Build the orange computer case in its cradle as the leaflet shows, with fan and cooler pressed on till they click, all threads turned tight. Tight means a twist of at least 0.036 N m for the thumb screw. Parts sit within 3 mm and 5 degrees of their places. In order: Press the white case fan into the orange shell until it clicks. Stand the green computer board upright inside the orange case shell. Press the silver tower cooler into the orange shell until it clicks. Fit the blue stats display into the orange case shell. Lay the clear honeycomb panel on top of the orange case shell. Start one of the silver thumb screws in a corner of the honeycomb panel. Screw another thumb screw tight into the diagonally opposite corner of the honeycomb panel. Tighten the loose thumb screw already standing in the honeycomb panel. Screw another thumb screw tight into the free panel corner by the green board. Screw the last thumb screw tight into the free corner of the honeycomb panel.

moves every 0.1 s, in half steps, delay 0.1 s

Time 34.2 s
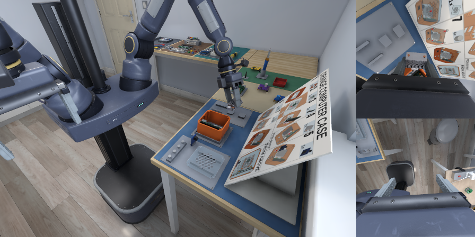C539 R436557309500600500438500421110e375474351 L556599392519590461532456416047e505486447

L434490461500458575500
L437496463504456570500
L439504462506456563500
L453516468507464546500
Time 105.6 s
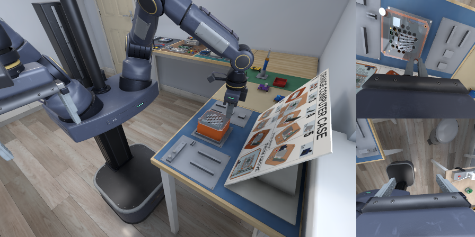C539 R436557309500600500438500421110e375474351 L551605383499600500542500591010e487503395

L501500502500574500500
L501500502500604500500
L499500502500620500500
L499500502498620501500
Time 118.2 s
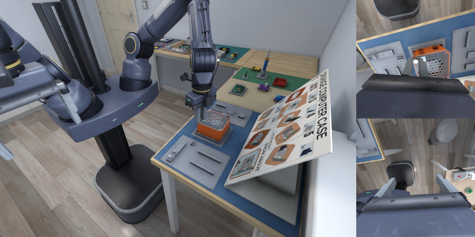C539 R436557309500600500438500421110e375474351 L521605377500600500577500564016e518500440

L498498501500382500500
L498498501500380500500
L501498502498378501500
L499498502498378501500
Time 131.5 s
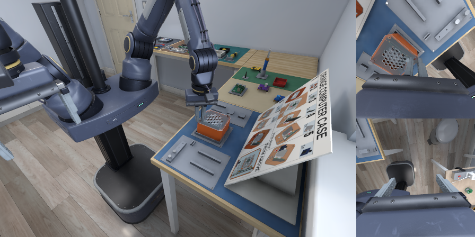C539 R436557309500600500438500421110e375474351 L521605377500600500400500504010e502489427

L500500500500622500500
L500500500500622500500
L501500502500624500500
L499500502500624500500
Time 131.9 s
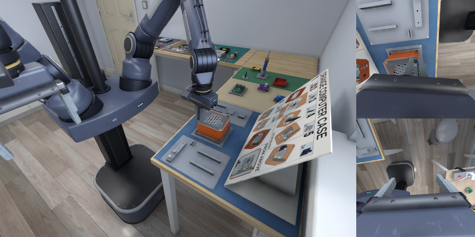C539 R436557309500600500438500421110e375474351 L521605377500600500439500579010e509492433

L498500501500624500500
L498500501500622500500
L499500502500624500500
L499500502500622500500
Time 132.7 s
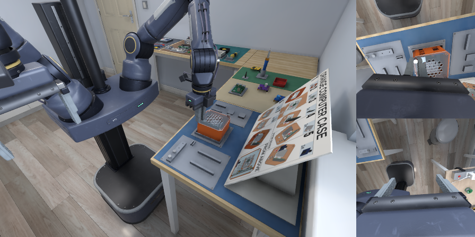C539 R436557309500600500438500421110e375474351 L521605377500600500580500561010e518500440

L499500502500450500500
L498500501500404500500
L498498501500382500500
L498498501498376501500
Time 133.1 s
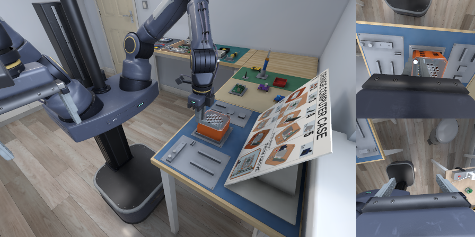C539 R436557309500600500438500421110e375474351 L521605377500600500548500588016e517499439

L501498502498378501500
L501498502500378500500
L498498501500380500500
L498498501500380500500
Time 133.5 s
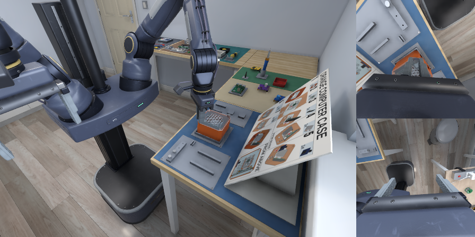C539 R436557309500600500438500421110e375474351 L521605377500600500464500593016e512494435

L498498501500378500500
L499498502500380500500
L499500502500376500500
L499500502500376500500
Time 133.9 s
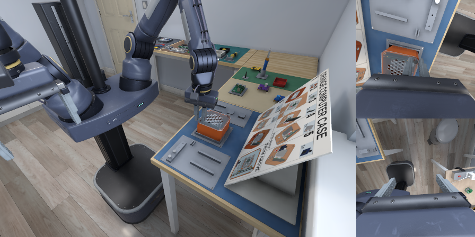C539 R436557309500600500438500421110e375474351 L521605377500600500406500533016e506491431

L500500500500380500500
L500498500500378500500
L499498502500380500500
L499498502500378500500
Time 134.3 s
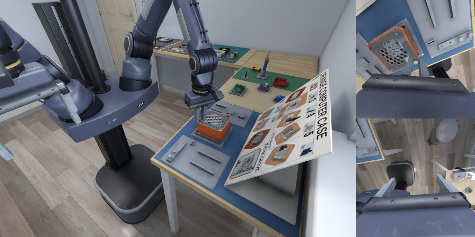C539 R436557309500600500438500421110e375474351 L521605377500600500413500450016e500488425

L499500502500378500500
L498500501500378500500
L499498502500380500500
L501498502498378501500
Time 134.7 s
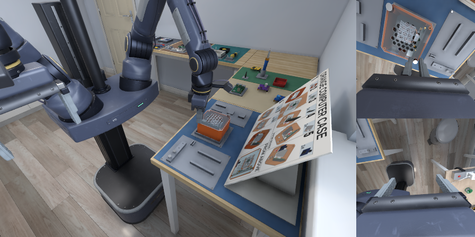C539 R436557309500600500438500421110e375474351 L521605377500600500482500402016e493487419

L501498502498378501500
L499500502500380500500
L498498501500378500500
L499500502500380500500
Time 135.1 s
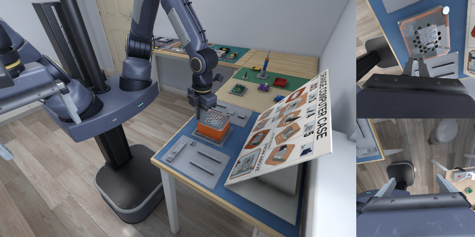C539 R436557309500600500438500421110e375474351 L521605377500600500563500422016e485486413

L499500502500378500500
L499500502500380500500
L499498502500378500500
L499498502500378500500
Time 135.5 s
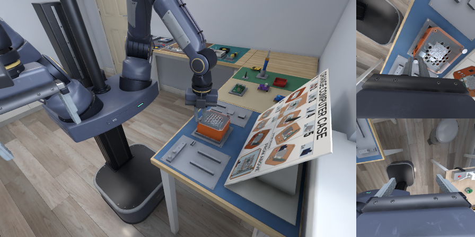C539 R436557309500600500438500421110e375474351 L521605377500600500600500498016e477488406

L499500502500380500500
L501500502500386500491
L501498502500416500500
L500498500500456500500
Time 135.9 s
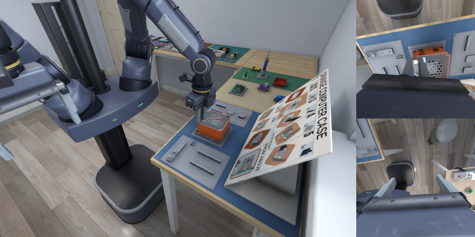C539 R436557309500600500438500421110e375474351 L521605377500600500569500572016e469492398

L499498502500482500500
hold
hold
hold
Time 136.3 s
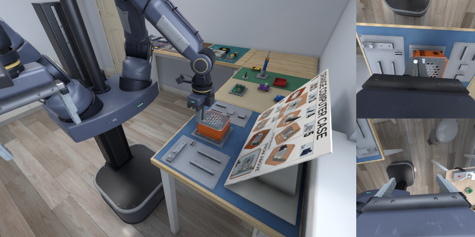C539 R436557309500600500438500421110e375474351 L521605377500600500560500580011e467493396

L499500502500502500490
hold
hold
L499500502500518500500
L499500502500540500500
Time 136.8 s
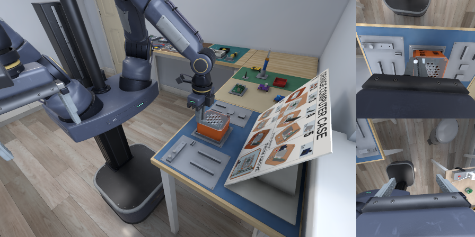C539 R436557309500600500438500421110e375474351 L521605377500600500561500579010e467493396

L499500502500574500500
L501500502500602500500
L501500502500616500500
L501500502500620500500
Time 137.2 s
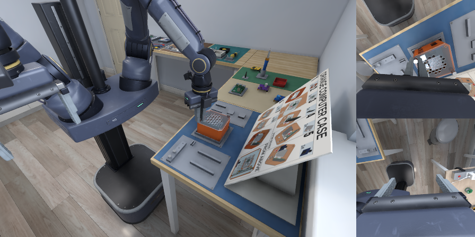C539 R436557309500600500438500421110e375474351 L521605377500600500594500533010e471490400

L501500502500620500500
L501500502498622501500
L501500502498620501500
L501500502500618500500
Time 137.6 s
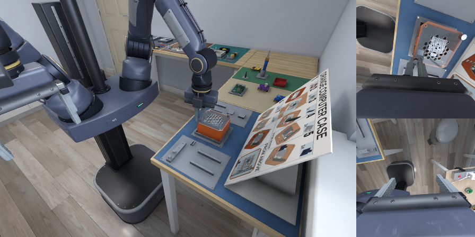C539 R436557309500600500438500421110e375474351 L521605377500600500587500451010e479487408

L501500502500620500500
L501500502500618500500
L501500502500620500500
L501500502500622500500
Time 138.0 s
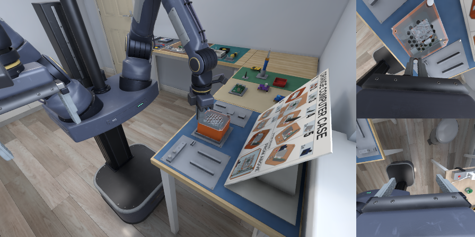C539 R436557309500600500438500421110e375474351 L521605377500600500520500402010e487486415

L501500502500620500500
L502500501500620500500
L502500499500622500500
L500500500500620500500
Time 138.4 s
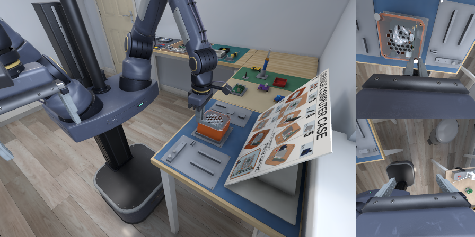C539 R436557309500600500438500421110e375474351 L521605377500600500438500421010e495487421

L500500500500618500500
L501500502500622500500
L501500502498622501500
L500500500498618501500
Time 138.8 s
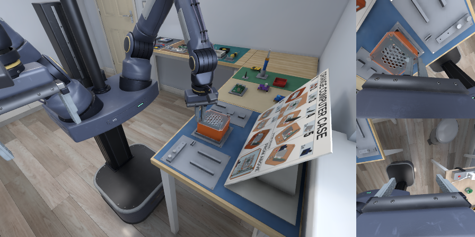C539 R436557309500600500438500421110e375474351 L521605377500600500400500494010e501489427

L500500500500620500500
L500500500500620500500
L500500500500622500500
L500500500500622500500
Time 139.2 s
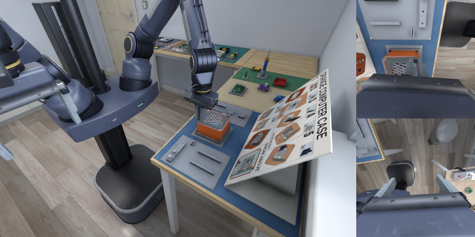C539 R436557309500600500438500421110e375474351 L521605377500600500430500571010e508492432

L499500502500622500500
L499500502500620500500
L498500501500606500500
L498500501500594500500
